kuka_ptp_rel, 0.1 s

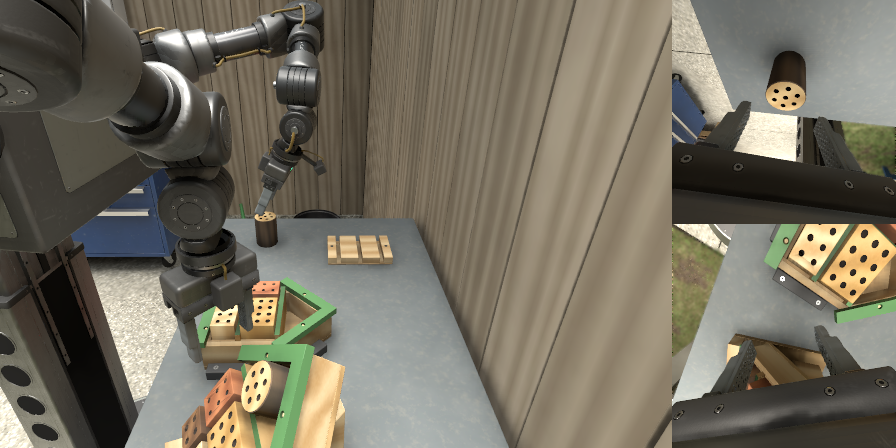R joints 117 27 -127 135 -56 2 -133, 390 -211 984, 0 1 -100, 59 81 1, 70. L joints 106 36 -120 129 -67 22 -1, 324 249 964, -41 0 -91, -1 -100 0, 76. Torso joints 767. Base. Camera 590 -610 1392, -10 87 -48, 99 12 1

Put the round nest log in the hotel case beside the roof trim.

R: PTP_REL {A1 -0.10, A2 0.14, A3 0.03, A4 -0.04, A5 -0.07, A6 -0.05, A7 -0.15}
L: PTP_REL {A1 0.00, A2 -0.09, A3 0.03, A4 -0.01, A5 0.01, A6 0.03, A7 0.10}
